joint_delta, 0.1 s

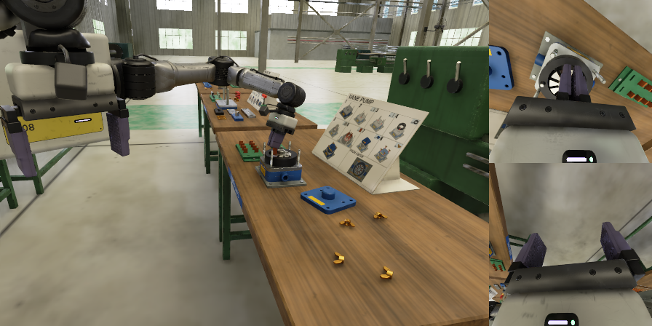R joints 105 26 -88 94 -76 98 -110, 519 -77 1131, 0 0 -100, 0 -100 0, 94. L joints 84 105 -94 103 108 -87 -109, 278 591 949, -9 -33 -94, -97 26 0, 4. Torso joints 306. Camera 911 -175 1256, -66 66 -36, 70 72 2

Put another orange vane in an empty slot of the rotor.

L497498494499499509497496
